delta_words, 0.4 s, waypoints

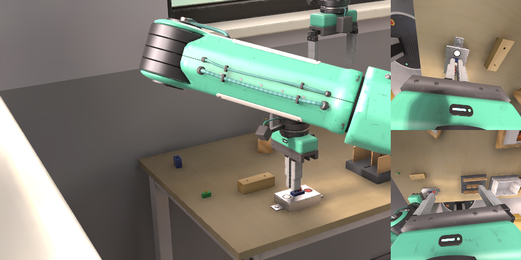R 316 321 1309, 0 100 0, 85 0 53, 110. L 193 546 1114, 0 100 -1, -45 1 89, 7. Camera 597, -2 34 94, 100 5 0

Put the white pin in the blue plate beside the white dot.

R right 0 tipaway 0 L down 11 ccw 1 close 2
